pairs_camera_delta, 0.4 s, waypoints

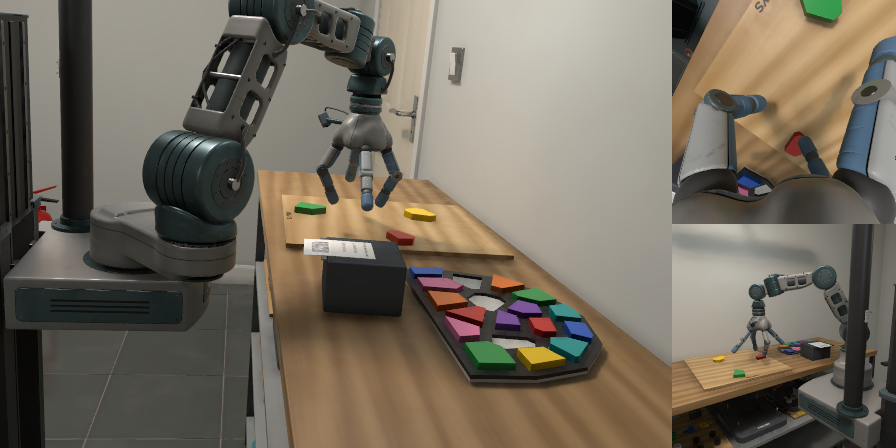R 40 -51 1265, -8 96 25, 99 5 12, 68, tips 0 -44 157, 124 0 138, 0 43 158, -124 0 138. Base. Camera 359, 9 -96 -26

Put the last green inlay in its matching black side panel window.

position x=-85 y=-24 z=+130 rotation rx=-0.1 ry=+8.0 rz=+2.3 grip=+1 thumb thumb_x=+0 thumb_y=-1 thumb_z=+0 index index_x=+0 index_y=+0 index_z=+0 middle middle_x=+0 middle_y=+1 middle_z=+0 ring ring_x=+1 ring_y=+0 ring_z=+0 | base forward=+0 left=+0 turn_left=+0.0
